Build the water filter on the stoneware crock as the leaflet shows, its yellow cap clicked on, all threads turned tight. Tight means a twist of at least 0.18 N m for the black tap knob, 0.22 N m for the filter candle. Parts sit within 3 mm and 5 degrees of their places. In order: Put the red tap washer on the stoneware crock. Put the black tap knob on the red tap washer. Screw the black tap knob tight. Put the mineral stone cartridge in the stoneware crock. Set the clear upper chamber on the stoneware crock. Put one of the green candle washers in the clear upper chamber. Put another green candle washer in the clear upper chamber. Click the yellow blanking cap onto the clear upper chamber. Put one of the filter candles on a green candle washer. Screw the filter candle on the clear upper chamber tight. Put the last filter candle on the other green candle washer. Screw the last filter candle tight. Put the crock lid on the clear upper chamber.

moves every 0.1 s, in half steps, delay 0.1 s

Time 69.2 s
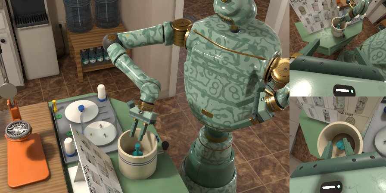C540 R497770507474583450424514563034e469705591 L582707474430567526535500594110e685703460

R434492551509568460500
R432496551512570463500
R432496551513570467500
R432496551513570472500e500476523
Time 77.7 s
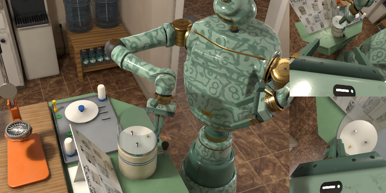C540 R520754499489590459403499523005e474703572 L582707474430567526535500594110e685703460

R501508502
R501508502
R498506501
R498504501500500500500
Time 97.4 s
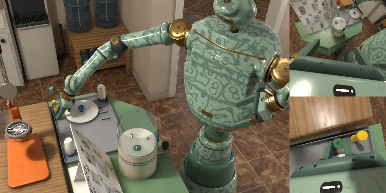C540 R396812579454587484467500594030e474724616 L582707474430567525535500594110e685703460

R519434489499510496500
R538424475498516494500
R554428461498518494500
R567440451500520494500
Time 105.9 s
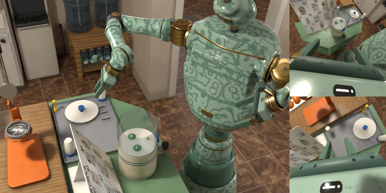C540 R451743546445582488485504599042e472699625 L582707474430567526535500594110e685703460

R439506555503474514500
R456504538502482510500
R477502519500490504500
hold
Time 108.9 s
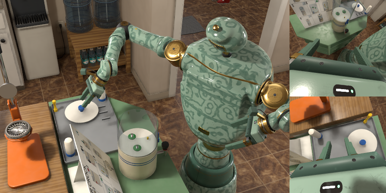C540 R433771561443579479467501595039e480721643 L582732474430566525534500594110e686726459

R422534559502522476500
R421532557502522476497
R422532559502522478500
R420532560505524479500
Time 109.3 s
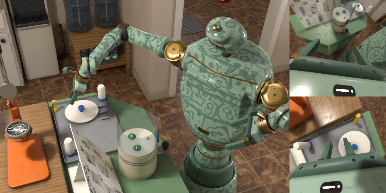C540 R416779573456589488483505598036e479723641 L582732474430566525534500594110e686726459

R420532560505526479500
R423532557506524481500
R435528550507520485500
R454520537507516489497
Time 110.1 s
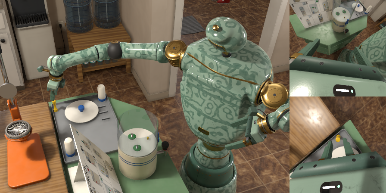C540 R391790591477597502510500600033e470735621 L582732474430567525534500594110e686726459

hold
hold
R496518501
R494538500
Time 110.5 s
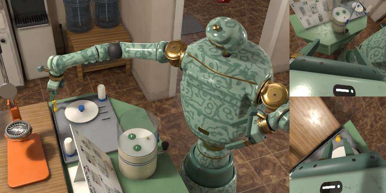C540 R391790591476597503510500600033e470735621 L582732474430567525534500594110e686726459

R496542500
R498536501
R501526502
R503518501
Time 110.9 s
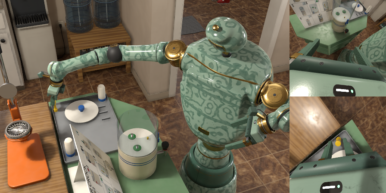C540 R390799591476597503510500600033e470738618 L582732474430567525534500594110e686726459

R500508500
hold
hold
R502498499498500501467
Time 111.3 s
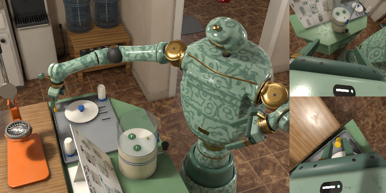C540 R390801591476597503510500600033e470739618 L582732474430567525534500594110e686726459

hold
R501500502
hold
hold
hold
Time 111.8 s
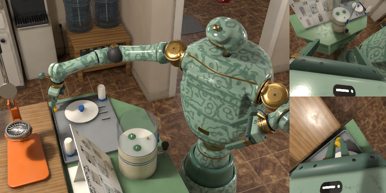C540 R390800591476597502510501600016e470739618 L582732474430567525534500594110e686726459

R501476502
R502450499
R506422493500496500500e496468512
R511408485499492498500e498464511
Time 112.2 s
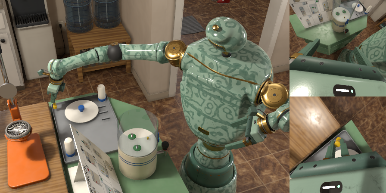C540 R390793591476597502509500600016e470737620 L582732474430567525534500594110e686726459

R527412464499492498500
R544426441499492498500
R553438431501492497500
R557446425501492497500
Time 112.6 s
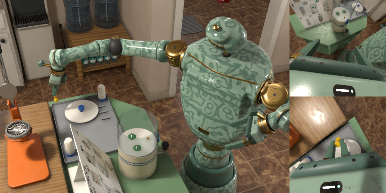C540 R397775582475597500503500600016e470731623 L582732474430567525534500594110e686726459

R558450421499492498500
R560452420499492498500
R560452420499492498500
R560452420499492498500
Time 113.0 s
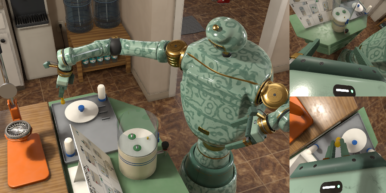C540 R410763565476597499497500600016e469729620 L582732474430567525534500594110e686726459

R562452421499492498500
R567454423499490498500
R572454430499490498500
R578454434499492498500
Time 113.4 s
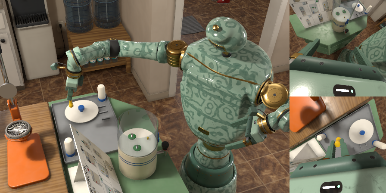C540 R425753548476597497490500599016e466727612 L582732474430567525534500594110e686726459

R583456441499492498500
R588458445499492498500
R593458452499492498500
R596460460501492497500e500450478
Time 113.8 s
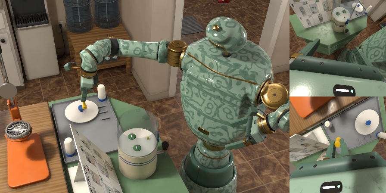C540 R443744536476597496484501599016e465721605 L582732474430567525534500594110e686726459

R597462463501492497500e503440475
R600462465499492498500e510438475
R602462464499490498500e510440464
R600462465499492498500e512444459
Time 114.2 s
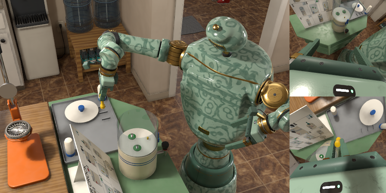C540 R465735529476597495478500598016e466709600 L582732474430567526534500594110e686726459

R597462463499492498500e518438457
R600462465499492498500e523436453
R603460466499492498500
R603464466500490500500
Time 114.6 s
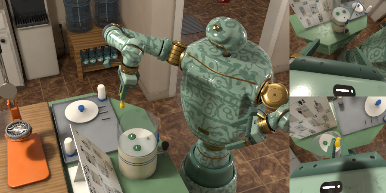C540 R486727521477597493472500596016e470695591 L582732474430567525534500594110e686726459

R602480464500490500500
R598502465499492498500
R579540472499494498500
R559576480499496498500
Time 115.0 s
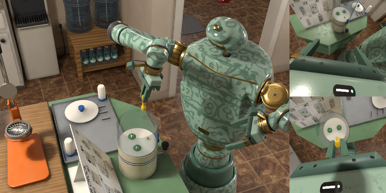C540 R507726514477597492466500594016e477685578 L582732474430567525534500594110e686726459

R532596488
R513602495
R504586500500498500500e481562484
R501562502e486548490
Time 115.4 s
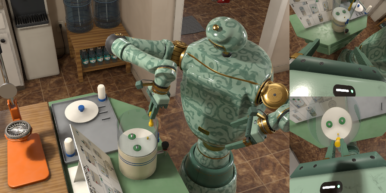C540 R513746512477597492465500594016e475695569 L582732474430567525534500594110e686726459

R501530502e495526493
R503508501e497508499
hold
hold
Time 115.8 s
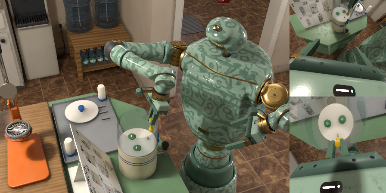C540 R513752512477597491464500593016e473702568 L582732474430566525534500594110e686727459

R490514495
R479526489498500501500
R482526492
R490522497
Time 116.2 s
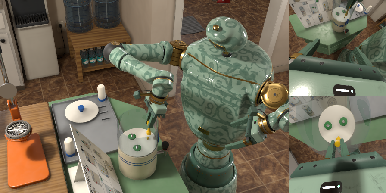C540 R510756510477597491464501593016e472705568 L582732474430567525534500594110e686726459

hold
R500502500
hold
hold
R501500502
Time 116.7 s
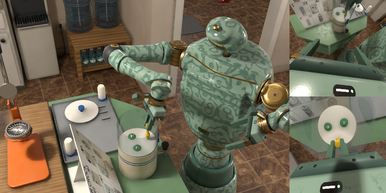C540 R510758510477597491464501593016e472707568 L582732474430567525534500594110e686726459

R501504502
R501508502
R500510500
R500512500
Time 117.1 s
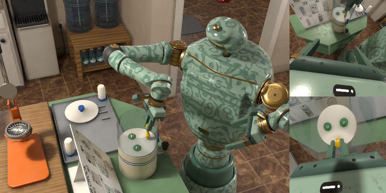C540 R510759510477597491464501593016e472708568 L582732474430567525534500594110e686726459

R501512502
R501514502
R500510500
R500508500
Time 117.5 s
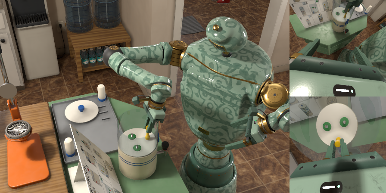C540 R510762510478597490464501593016e471710568 L582732474430567525534500594110e686726459

R501508502
R501508502
R501512502
R500516500
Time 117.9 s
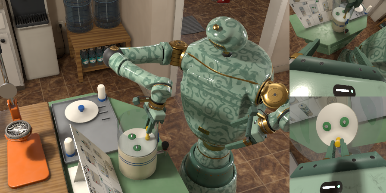C540 R510763510477597490464501593016e471710567 L582732474430566525534500594110e686726459

R500500500500500500500
hold
hold
hold
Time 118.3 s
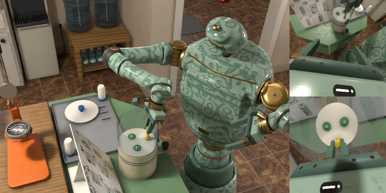C540 R510763510477597490464501593016e471710567 L582732474430567525534500594110e686726459

hold
hold
R499498503
R499496503
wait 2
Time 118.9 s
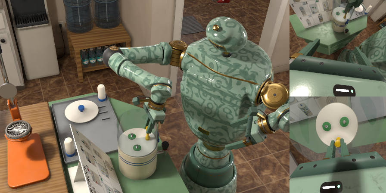C540 R510763510477597490464501593016e471710567 L582732474430567525534500594110e686726459

R501498502500502500514
R501500502
R500502500500500500500
hold
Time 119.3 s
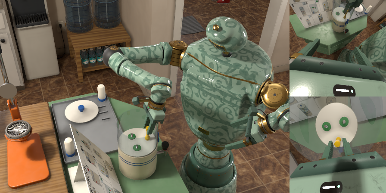C540 R510763510477597491465501594030e471710568 L582732474430566525534500594110e686726459

hold
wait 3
R501478502
R501452502
R501426502499504498500
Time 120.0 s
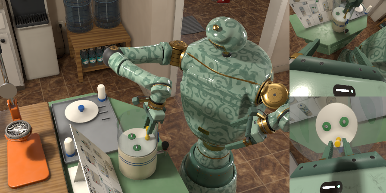C540 R510761510477597491465501594030e471709568 L582732474430567525534500594110e686726459

R498410501500510494503
R484410502500514494500
R463422505499516492503
R435456509499516492500
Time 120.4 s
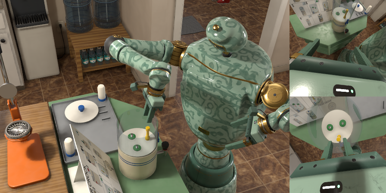C540 R508743511480598492471502596033e473697571 L582732474430566525534500594110e686726459

R411490512500516494500
R402514511500516494500
R402524511500514494503
R404526512500514496500
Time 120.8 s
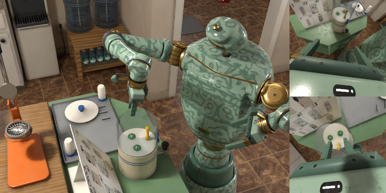C540 R491739512485599494483504598036e470699581 L582732474430567525534500594110e686726459

R406528512501514497500
R404530512499512498500
R404530512499512496504
R404528512500514496500
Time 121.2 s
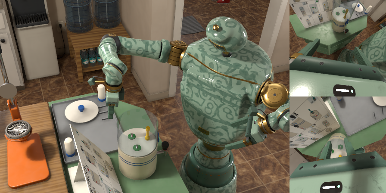C540 R469745514489599495493504600039e467707588 L582732474430566525534500594110e686726459

R406528512501514497500
R405530510501512497500
R405530510501512497504
R408536511501514497500
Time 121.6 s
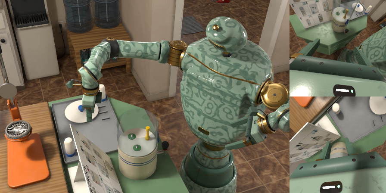C540 R448751517493600497503503600043e466713588 L582732474430567525534500594110e686726459

R414546511501516497500
R426560508501516497500
R438574506501516497504
R457586505501516497500
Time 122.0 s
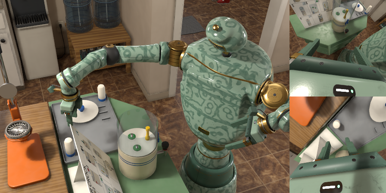C540 R429762519497600499515502599047e466718582 L582732474430567525534500594110e686726459

R475590503501514497500
R489578500501510497500
R497556499500506500500
R502530499
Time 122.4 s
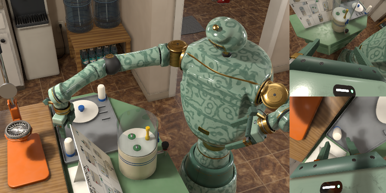C540 R422780520501600500526500597051e467727576 L582732474430567525534500594110e686726459

hold
R502500499500502500500
hold
hold
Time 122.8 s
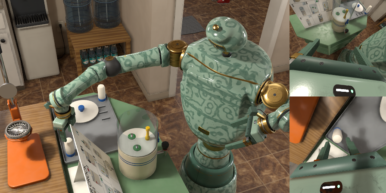C540 R422784519501600500527500596051e467729576 L582732474430567525534500594110e686726459

R502520499501498502500
R501540497
R501542497
R500538500
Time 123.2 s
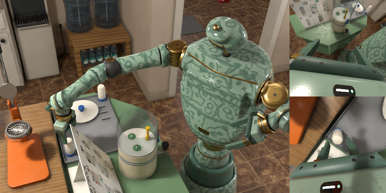C540 R423789519500600500527500596051e468731576 L582732474430567525534500594110e686726459

R500536500
R503534501
R501528502
R501520502
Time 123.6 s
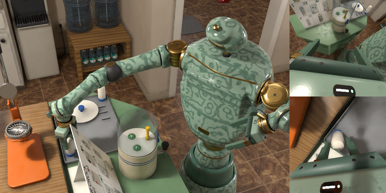C540 R423797519500600500527500596051e469735574 L582732474430567525534500594110e686726459

R500508500
R500502500
hold
R500498500498500501460
